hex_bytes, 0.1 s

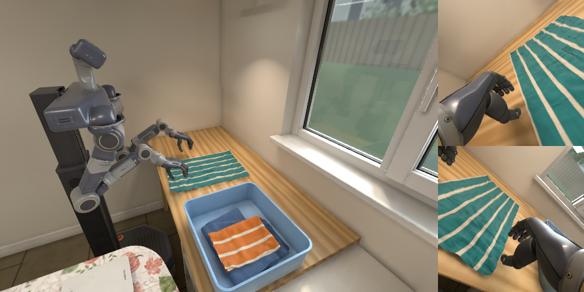R -219 640 890, 16 98 7, 90 -17 41, 46, tips 15 16 125, 21 77 125, 4 77 125, -12 78 122, -28 79 109. L -225 655 1212, 9 99 4, -90 10 -42, 44, tips 15 -17 124, 21 -76 126, 4 -76 125, -13 -77 122, -28 -79 109. Base. Camera 1542, 0 46 89, 100 0 0

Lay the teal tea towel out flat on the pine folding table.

81C85880B8008008008378008008008008008008008008008008008008008008008047FF8008008008008A58008008008008008008008008008008008008008008007AA7EB7FE
